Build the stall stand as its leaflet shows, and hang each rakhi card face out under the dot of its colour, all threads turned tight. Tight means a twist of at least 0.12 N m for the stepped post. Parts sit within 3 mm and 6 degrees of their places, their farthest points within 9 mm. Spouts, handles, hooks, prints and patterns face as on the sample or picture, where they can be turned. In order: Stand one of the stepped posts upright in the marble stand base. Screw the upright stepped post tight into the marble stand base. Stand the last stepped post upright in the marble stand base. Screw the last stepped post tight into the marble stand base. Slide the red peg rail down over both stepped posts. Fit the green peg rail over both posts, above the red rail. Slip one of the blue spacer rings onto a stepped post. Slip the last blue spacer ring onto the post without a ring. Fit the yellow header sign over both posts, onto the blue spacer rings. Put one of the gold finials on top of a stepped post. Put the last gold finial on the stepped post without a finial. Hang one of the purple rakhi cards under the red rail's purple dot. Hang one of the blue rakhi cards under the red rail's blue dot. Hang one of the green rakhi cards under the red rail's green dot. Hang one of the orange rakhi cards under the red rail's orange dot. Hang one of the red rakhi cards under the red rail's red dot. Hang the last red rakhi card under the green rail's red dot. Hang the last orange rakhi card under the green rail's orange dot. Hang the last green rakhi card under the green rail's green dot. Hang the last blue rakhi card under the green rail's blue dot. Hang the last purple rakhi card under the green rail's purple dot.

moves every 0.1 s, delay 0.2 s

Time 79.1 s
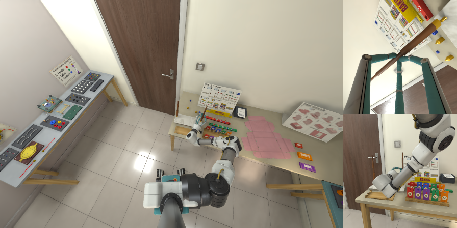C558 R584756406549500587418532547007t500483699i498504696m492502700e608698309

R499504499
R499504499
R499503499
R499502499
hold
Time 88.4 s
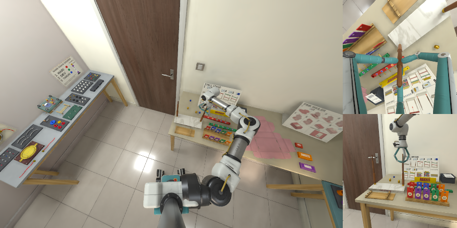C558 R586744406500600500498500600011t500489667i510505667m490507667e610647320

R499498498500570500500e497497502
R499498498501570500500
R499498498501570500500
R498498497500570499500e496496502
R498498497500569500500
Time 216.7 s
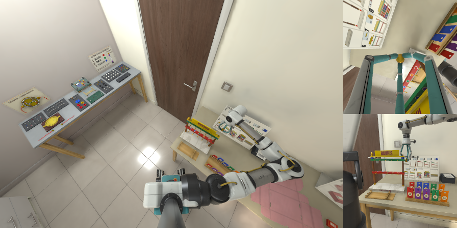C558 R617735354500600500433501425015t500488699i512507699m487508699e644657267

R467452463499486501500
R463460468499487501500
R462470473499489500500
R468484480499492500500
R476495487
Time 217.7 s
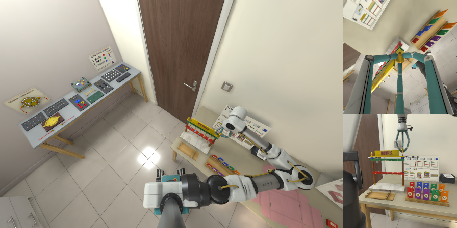C558 R598713335500600500454500411015t500488699i512507699m487508699e646653258

hold
hold
hold
R499499499
hold
R499499500
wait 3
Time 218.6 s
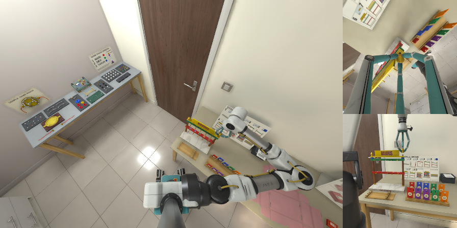C558 R599713336499600500454500411015t500488699i512507699m487508699e646653258

hold
R499501499499500500500
R499504499
R500506500499500501500
R500506500499500501500
R499505500
R499505499
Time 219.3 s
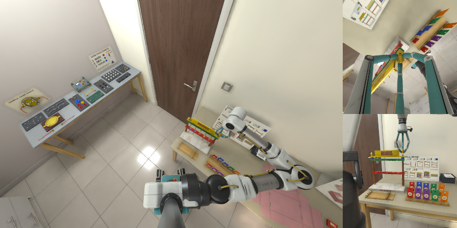C558 R599715336499600499454498411015t500488699i512507699m487508699e646653258

R498504499t499511496i482494493
R499505499
R499505499
R499506499
R499506499
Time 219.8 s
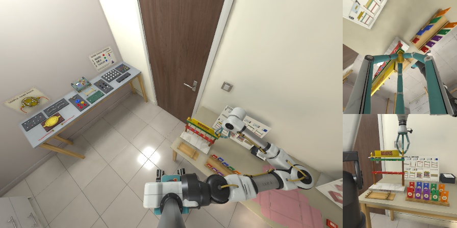C558 R599718336498600498454498411015t500488699i512508699m486509699e646654259

R498506499t499510497i483492493m519490492
R498506498
hold
hold
R499500499
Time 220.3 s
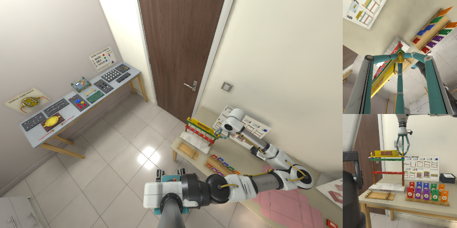C558 R599721336498600498454498411015t500488699i512507699m487509699e646654258

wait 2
Rt500505498i490496497m510494496
Rt500501500i499500500m501499500
Rt500499500i501500500m499500500
Rt500498500i501501500m499501500
Rt500498500i502501500m499501500
Rt500497500m498501500
Rt500492500i507504500m494503500
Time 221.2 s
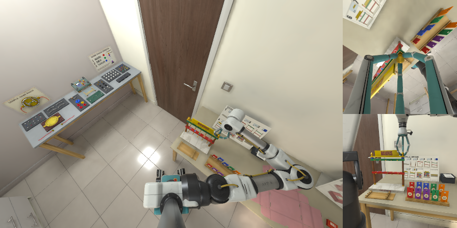C558 R599721336498600498454498411019t500486699i514508699m485510699e646654258

Rt500492500
Rt500494500
Rm499500500
hold
Rt500499500
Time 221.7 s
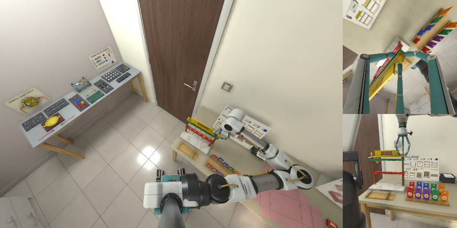C558 R599721336498600498454498411036t500476699i521512699m479512699e646654258

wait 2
R499490499
R499481499
R499467499
R498457498
R498451499
R498451499
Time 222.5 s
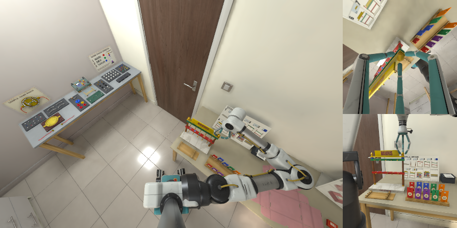C558 R599716336498600498454498411036t500476699i521512699m479512699e646654258

R499459499
R499469499
R499482498
hold
R499496499
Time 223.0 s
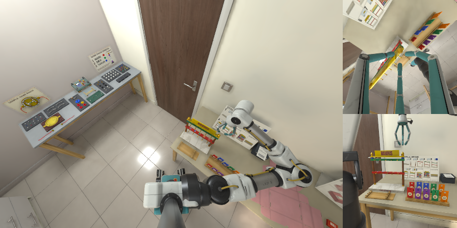C558 R599699336498600499454498411036t500476699i521512699m479512699e645652262

hold
hold
hold
hold
R498499498
hold
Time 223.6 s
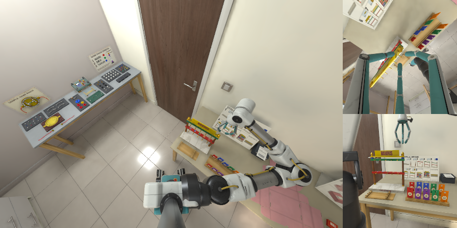C558 R599697336498600498454498411036t500476699i521512699m479512699e645652263

hold
R498498498
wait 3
B499501499
B495505493
B486514482
R497497497500500500500 B476524469
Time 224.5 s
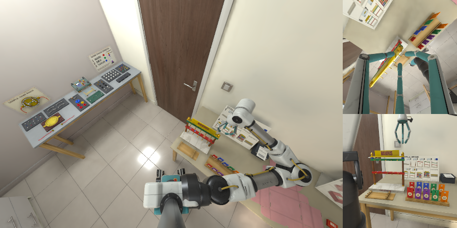C558 R599697336498600498454498411036t500476699i521512699m479512699e645652262

B467534458
B461541449
R493497498 B458545444
B458545443
B459542446
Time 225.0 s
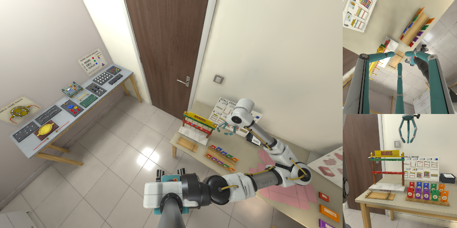C558 R595697335498600498454497411036t500476699i521512699m479512699e641651263

B463536451
B470529460
B479520472
B489510485
hold
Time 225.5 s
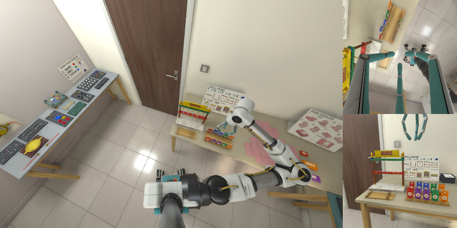C558 R599696337499600498454498411036t500476699i521512699m479512699e647652265

hold
hold
hold
hold
hold
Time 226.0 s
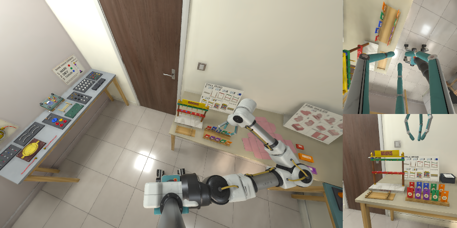C558 R600697336498600498454497411036t500476699i521512699m479512699e646652262

hold
hold
hold
hold
R500496500500502500500t500502500i498498500m503498500
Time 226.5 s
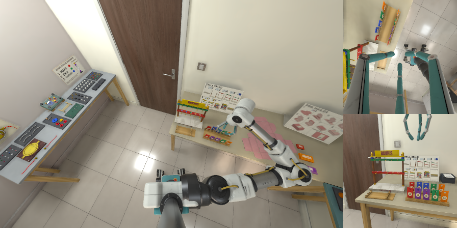C558 R599697336498600498454497411036t500476699i521512699m479512699e645652263

R500495501500505500500t500504500i496498500m504498500
R501499503500508500500i496498500m504498500
R502505504500512500500t500504500i496498500m504498500
R503512504500516500500t500504500i497498500m503498500
R503515504500520500500t500501500m502498499
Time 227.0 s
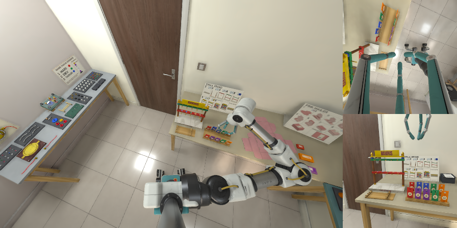C558 R599696337498600498449497414028t500479699i517510699m483510699e645652263

R503517504500523500500t500505499i492495498m508495498
R503518505500524500500t500501500i499499500m501499500
R503518504500524500500t500505499i494496498m507497498
R502518504500525500500t500499501i504502501m496502501
R502518504500525499500i503502501m497502501
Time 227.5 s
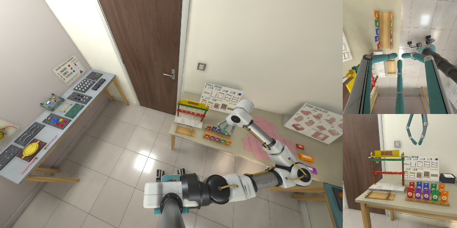C558 R601703339497600498426497433015t500484699i511506698m489506698e645652262

R502519504500525499500
R502519504500525500500
R502519504501525500500
R502518503501525500500
R502518503501524500500
